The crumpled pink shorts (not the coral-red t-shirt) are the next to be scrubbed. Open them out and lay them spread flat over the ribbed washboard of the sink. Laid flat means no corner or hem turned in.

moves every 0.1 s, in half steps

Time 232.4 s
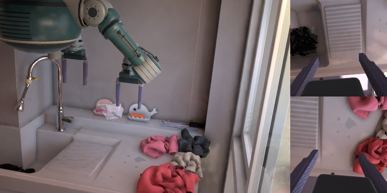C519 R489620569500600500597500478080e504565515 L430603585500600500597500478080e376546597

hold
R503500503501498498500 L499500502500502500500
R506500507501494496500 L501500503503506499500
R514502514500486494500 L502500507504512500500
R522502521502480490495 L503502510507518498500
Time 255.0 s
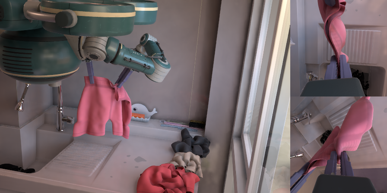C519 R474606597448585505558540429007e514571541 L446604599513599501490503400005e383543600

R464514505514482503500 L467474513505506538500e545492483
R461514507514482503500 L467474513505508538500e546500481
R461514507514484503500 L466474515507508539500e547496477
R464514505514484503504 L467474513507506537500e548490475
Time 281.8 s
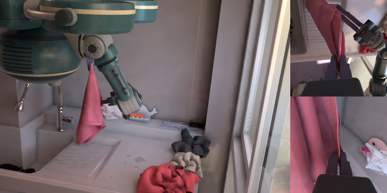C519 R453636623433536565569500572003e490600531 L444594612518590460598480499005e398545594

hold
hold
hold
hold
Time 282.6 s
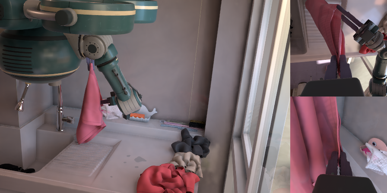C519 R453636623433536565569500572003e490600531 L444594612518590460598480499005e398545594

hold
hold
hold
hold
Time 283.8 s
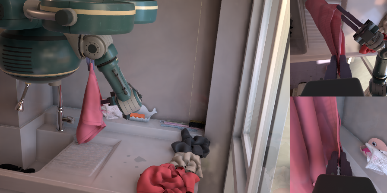C519 R453635623433536565569500572003e490600531 L444594612518590460598480499005e398545594

R503500499500500500506
R503500497
R504498495500500500518
R507496494
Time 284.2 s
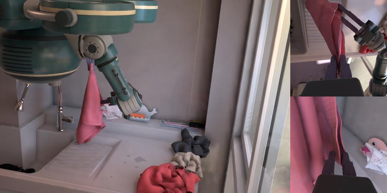C519 R453635623433536565569500572017e490600530 L444594612518590460598480499005e398545594

R512494492500500500513
R520490486
R528488483500500500510
R531486480
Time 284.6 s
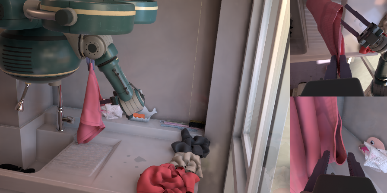C519 R457634620433536565569500572039e493599527 L444594612518590460598480499005e398545594

R529486479500500500503
R523490483
R516492491
R508496497
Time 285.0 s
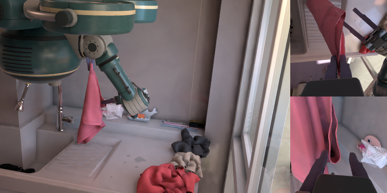C519 R462631617433536565569500572042e496598524 L444594612518590460598480499005e397545594

R503498499
hold
hold
hold
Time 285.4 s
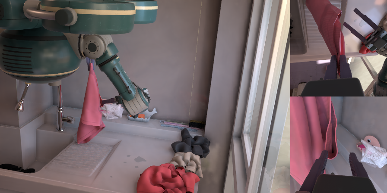C519 R462631617433536565569500572042e496598524 L444594612518590460598480499005e398545594

hold
hold
hold
hold
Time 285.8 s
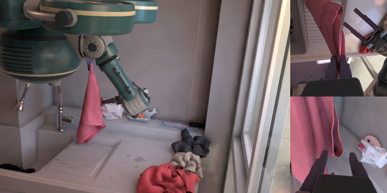C519 R462631617433536565569500572042e496598524 L444594612518590460598480499005e398545594

hold
hold
hold
hold
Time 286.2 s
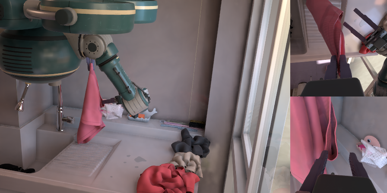C519 R462631617433536565569500572042e496598524 L444594612518590460598480499005e398545594

hold
hold
hold
hold
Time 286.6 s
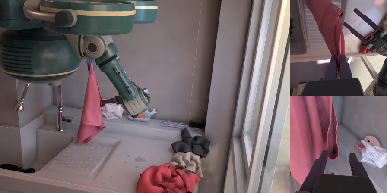C519 R462631617433536565569500572042e496598524 L444594612518590460598480499005e398545594

hold
hold
hold
hold
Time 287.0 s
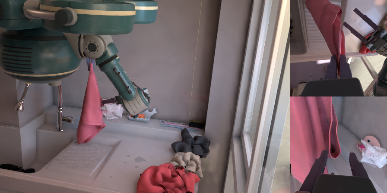C519 R462631617433536565569500572042e496598524 L444594612518590460598480499005e398545594

hold
hold
hold
hold
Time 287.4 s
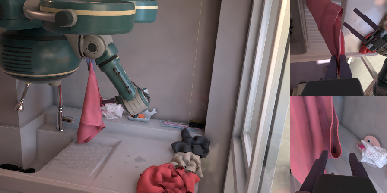C519 R462631617433536565569500572042e496598524 L444594612518590460598480499005e398545594

hold
hold
hold
hold
